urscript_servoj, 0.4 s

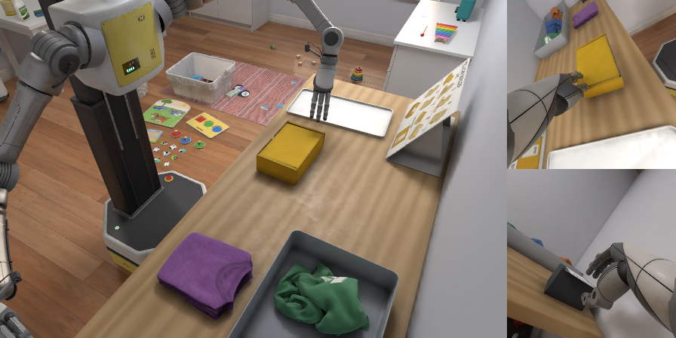R joints -15 46 18 64 -7 35 55, 470 -773 843, 81 -10 -57, 57 -6 82, 39, tips 14 22 134, 25 76 135, 7 79 135, -11 43 71. L joints 88 67 -121 73 -29 47 96, 653 354 893, -6 20 -98, -28 94 21, 39, tips 30 -105 101, 29 -155 105, 5 -165 111, -19 -156 106. Torso joints 703. Base. Camera 1016 -789 1633, -36 64 -68, 87 49 0
servoj([-0.2564, 0.8081, 0.3112, 1.1248, -0.1258, 0.6138, 0.9531]) # right
rq_move(159) # right
set_thumb([0.014, 0.022, 0.134]) # right
set_index([0.025, 0.076, 0.135]) # right
set_middle([0.007, 0.079, 0.135]) # right
set_ring([-0.011, 0.043, 0.071]) # right
servoj([1.5440, 1.1622, -2.1146, 1.2728, -0.5125, 0.8195, 1.6838]) # left
rq_move(159) # left
set_thumb([0.030, -0.105, 0.101]) # left
set_index([0.029, -0.155, 0.105]) # left
set_middle([0.005, -0.165, 0.111]) # left
set_ring([-0.019, -0.156, 0.106]) # left
set_torso([0.703])
set_base([0.000, 0.000, 0.0000])

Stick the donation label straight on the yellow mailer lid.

servoj([-0.2474, 0.8125, 0.3020, 1.1130, -0.1244, 0.6175, 0.9549]) # right
rq_move(186) # right
set_thumb([0.015, 0.034, 0.132]) # right
set_index([0.025, 0.069, 0.135]) # right
set_middle([0.007, 0.073, 0.134]) # right
set_ring([-0.011, 0.043, 0.070]) # right
servoj([1.5433, 1.1626, -2.1137, 1.2728, -0.5115, 0.8196, 1.6827]) # left
set_thumb([0.030, -0.105, 0.102]) # left
set_ring([-0.019, -0.157, 0.105]) # left
set_base([0.000, 0.000, 0.0001])
